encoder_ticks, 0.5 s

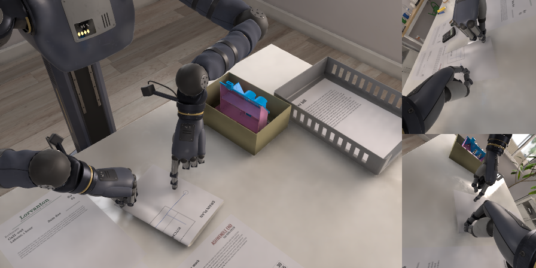R joints 40 55 -47 108 87 -63 -36, 474 -183 20, 2 5 -100, 28 96 5, 0, tips 12 41 125, 17 51 126, 7 45 65, -10 42 57, -21 41 52. L joints 66 25 -78 103 57 -71 26, 484 -10 20, -11 13 -99, -63 76 17, 0, tips 32 -78 95, 29 -110 121, 5 -40 64, -10 -38 59, -22 -37 55. Torso joints 575. Camera 995 -384 764, -54 45 -71, 66 75 -2
2505,2672,1515,3277,3041,1327,1633,0,12,41,125,17,51,126,7,45,65,-10,42,57,-21,41,52,2800,2333,1158,3224,2701,1238,2346,0,32,-78,95,29,-110,121,5,-40,64,-10,-38,59,-22,-37,55,575

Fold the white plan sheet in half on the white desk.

2529,2678,1527,3287,3058,1300,1649,0,15,48,123,18,44,123,6,44,65,-11,42,58,-21,41,53,2830,2334,1175,3243,2732,1203,2355,0,32,-78,95,29,-108,121,5,-40,64,-10,-38,58,-22,-37,55,575
